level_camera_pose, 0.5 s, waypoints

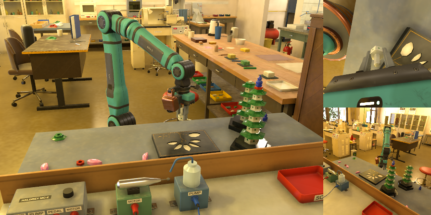R 97 547 1263, 0 100 -1, 75 0 -66, 31. Camera 619, 0 37 93, 100 0 0
R524637566500600499575500434031

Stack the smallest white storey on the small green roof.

R544618567500600500600500501021
